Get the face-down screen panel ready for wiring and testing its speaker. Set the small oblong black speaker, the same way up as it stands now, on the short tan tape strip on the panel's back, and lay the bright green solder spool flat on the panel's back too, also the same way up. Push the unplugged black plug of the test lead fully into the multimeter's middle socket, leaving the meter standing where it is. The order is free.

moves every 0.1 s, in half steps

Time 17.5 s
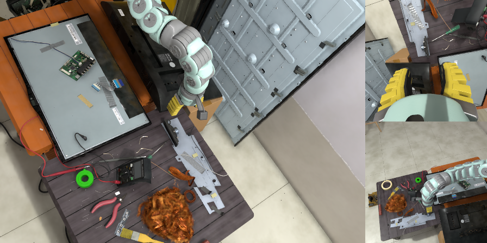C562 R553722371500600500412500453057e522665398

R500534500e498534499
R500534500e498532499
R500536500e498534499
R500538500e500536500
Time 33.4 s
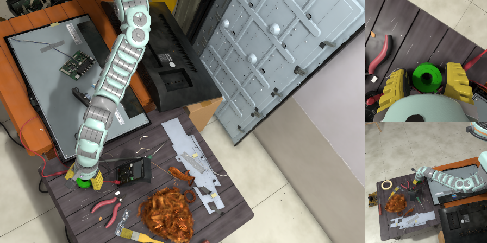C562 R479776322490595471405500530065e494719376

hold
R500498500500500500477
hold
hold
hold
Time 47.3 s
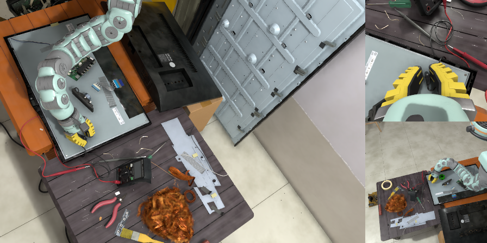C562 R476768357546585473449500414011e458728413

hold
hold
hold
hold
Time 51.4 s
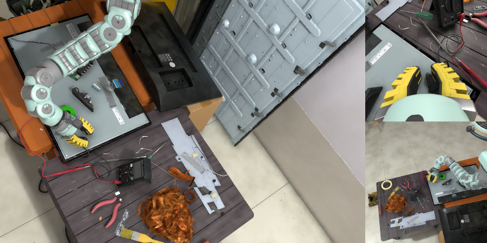C562 R476768357568571483477500403022e457728404

R499500497498500493500
R499500497498500493500
hold
hold
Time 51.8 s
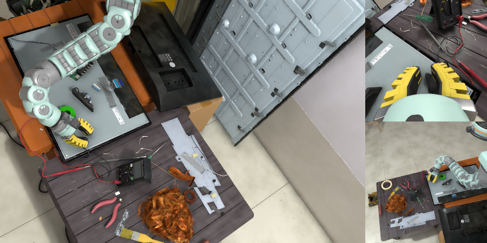C562 R476768357571568483477500403022e456728403

hold
R500500500500500500478
hold
hold
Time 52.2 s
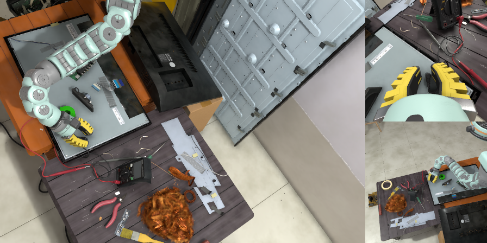C562 R476768357571568483477500403022e456728403

hold
hold
hold
hold
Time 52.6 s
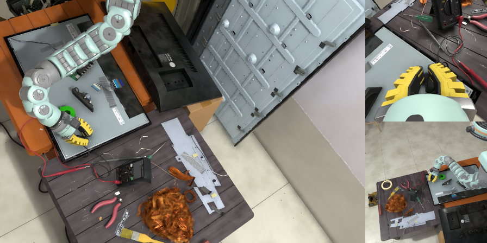C562 R476768357571568483477500403009e456728403

hold
hold
hold
hold
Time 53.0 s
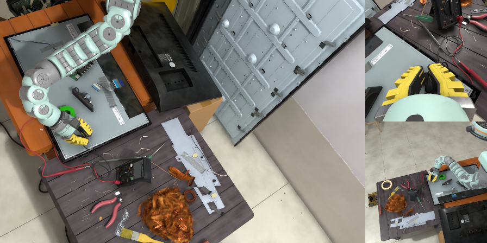C562 R476768357571568483477500403007e456728403

hold
hold
R501492498
R503480499500502500500
R505468491505508497500
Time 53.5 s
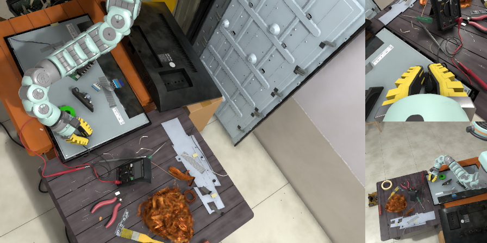C562 R476766357571568483476500403006e456727403

R510464482512518495500
R518472464524532491500
R524484451533546487500
R531492442538554485500
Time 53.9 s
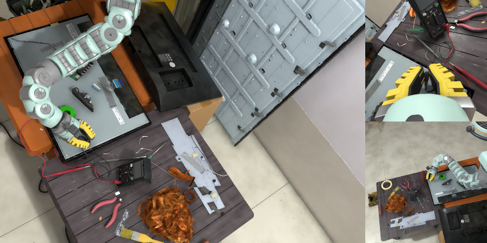C562 R479761351571567479458516411006e457725400

R531498441541558483500
R531504441542560480500
R531506442541560477500
R531506441541558475500e543484457
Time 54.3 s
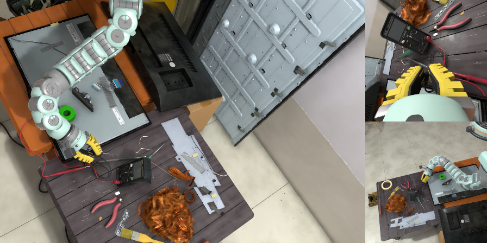C562 R486761339570565470432547443006e464723393

R529508440540556473500
R531510441538554472500
R531514447536550473500
R534520465529536480500
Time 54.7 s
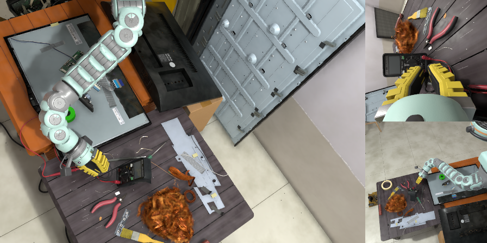C562 R492762327570560462431571485006e473718383

R534524479519524485500
R526520491511512493500
R515514498
R508508500
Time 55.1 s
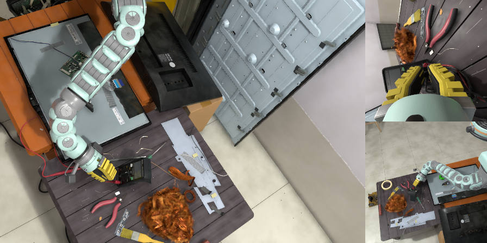C562 R498766324570559460435576500006e477718379

hold
hold
hold
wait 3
R504504501498502499500
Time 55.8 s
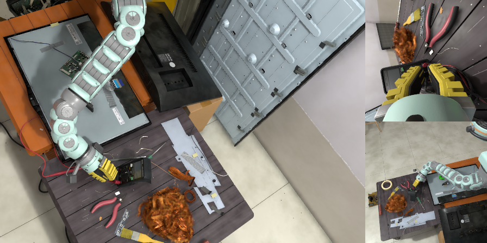C562 R498766324570559460435576500006e477718379

R510510503496502499500
R513514504496502501500
R513512504
R512510502
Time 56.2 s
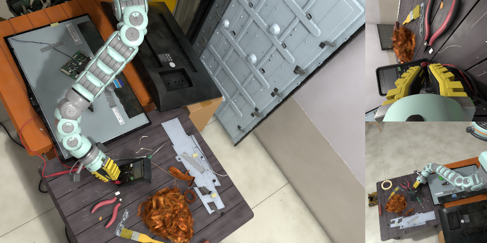C562 R501769325570558458435576499006e479720381

R511508499500502500500
R507506498
R506506500
R506506500
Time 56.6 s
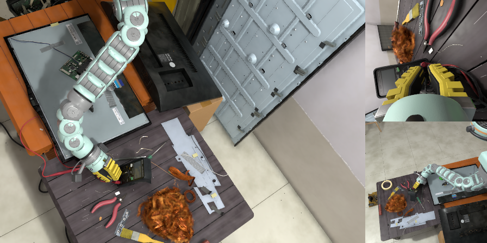C562 R502770325569558457436577499006e481720381

R506508500
hold
hold
hold
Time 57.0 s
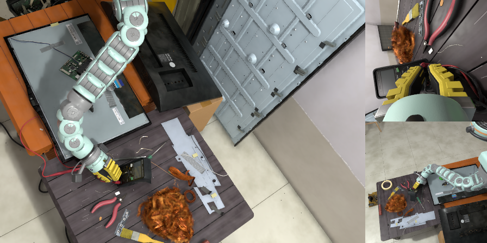C562 R502770325570557457436577499005e481721381

R504504501
R502500501
R500498500
R498496499
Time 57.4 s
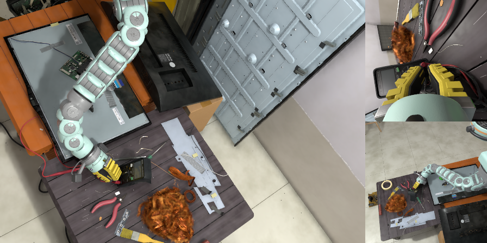C562 R502770325569558457436577499006e480720381

R496496499
R494496498
hold
hold
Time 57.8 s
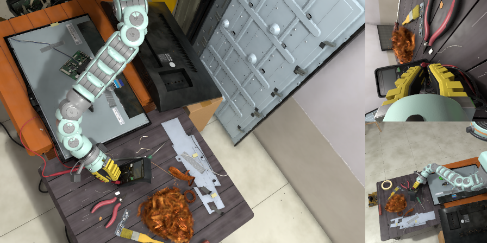C562 R501769325569558457435576499006e480720381

R500500500
hold
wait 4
R502498501496498499500
R504498501492496498500
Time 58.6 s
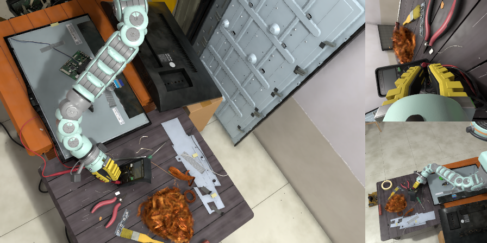C562 R501769325570557457436577498006e480720381

R508500500494496500500
R508504500496496499500
R508506500498498499500
R506508502
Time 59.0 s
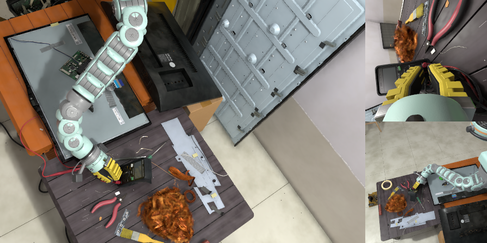C562 R502769325571555456436577494006e480721381

R508508502
R508510502
hold
hold
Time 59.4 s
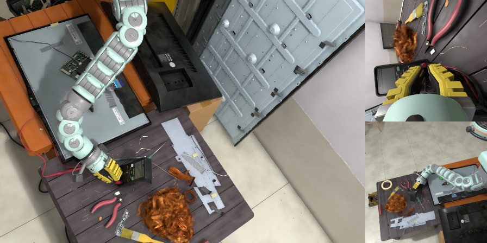C562 R502770325571555456437577494006e480722381

hold
R503502503
R499500502
R497498501497496501500
R496496501492492500500
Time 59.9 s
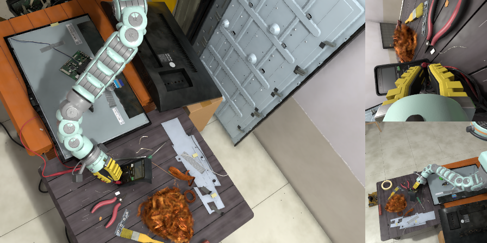C562 R502769325571555457436577493006e479722381

R494496500485488500500
R496496501480486498500
R497498501480486498500
R497498501484488497500
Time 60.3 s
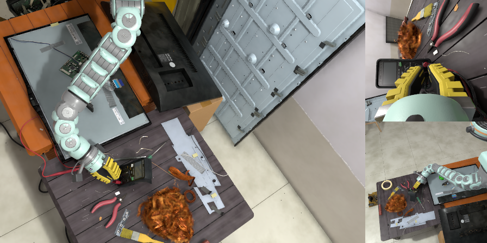C562 R501769325575550457438575478006e475726383

R500496500490492499500
hold
hold
hold
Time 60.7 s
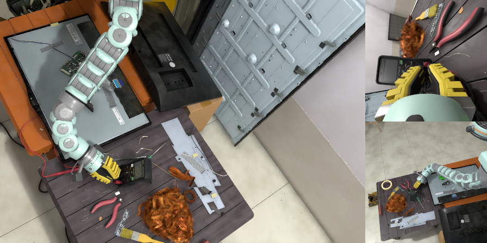C562 R501768325577548458439575473006e474726383

hold
hold
R503500499
R504502501499500502500
R508502502
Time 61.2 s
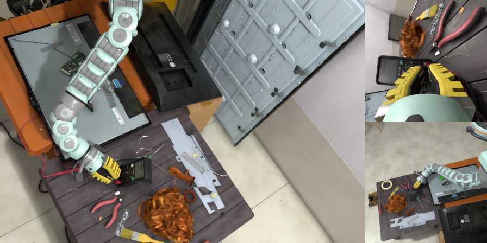C562 R502768325577548458439574473006e474727383

R508504502
R508506500
R506506500500502500500
R504506499
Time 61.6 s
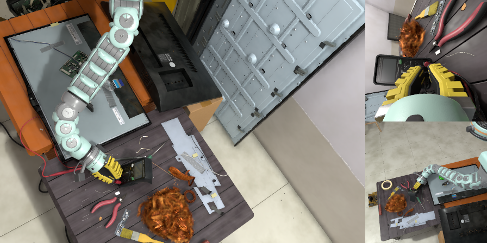C562 R503769325577548457438574473006e475728384

R506506502
R504506501
hold
hold
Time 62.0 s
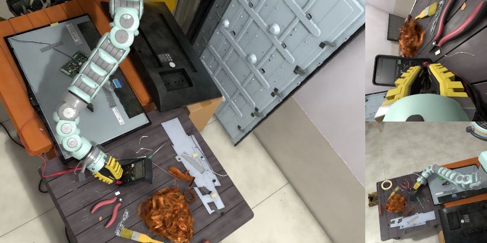C562 R503770325576548457438574473006e475728384

R500502500
R498498499
R494496500
R492496500
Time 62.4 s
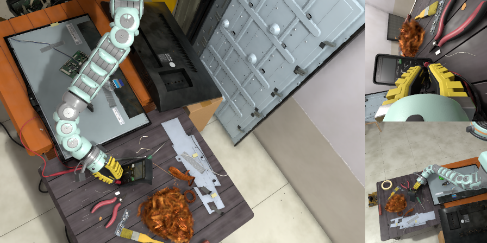C562 R503769325576548457438574473006e475728384

R494496498
hold
hold
hold
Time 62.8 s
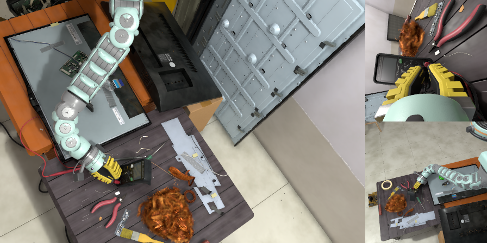C562 R502769325576548457438574473006e475728384

R500500500
hold
R500502500
R503502499500500500510
R503502499500500500509
hold
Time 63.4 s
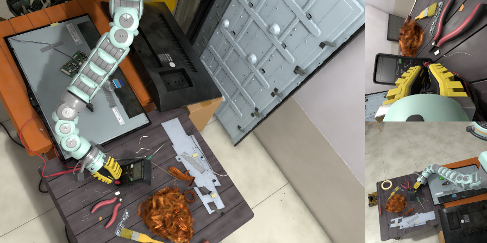C562 R502769325576548457438574473006e475728384

R500500500
hold
hold
hold
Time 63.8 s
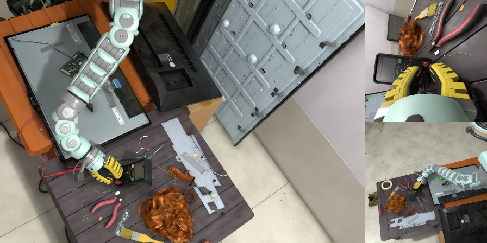C562 R502769325576548457438574473017e475728384

R494496500
R487490500500500500533
R477480499
R471470499
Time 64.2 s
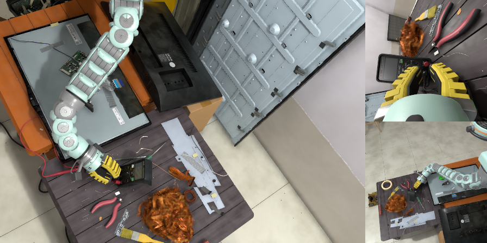C562 R500767325576548457438574473017e473727384

R463454497
R459442498
R459434498
R460434500
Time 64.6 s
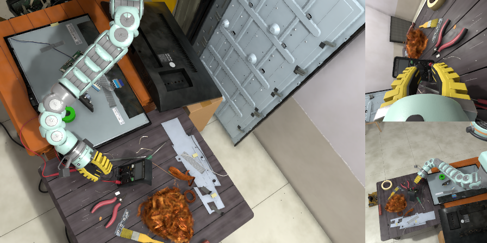C562 R492757325576548457438574473028e469719383

R467446498
R477462499
R487482500
R496494501
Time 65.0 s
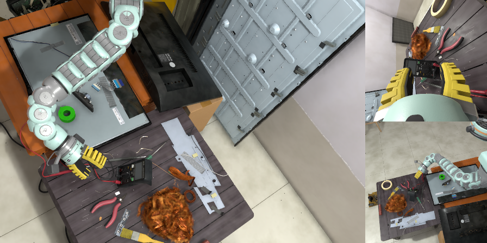C562 R487748325576548457438574473052e466714383

hold
hold
hold
R500500500
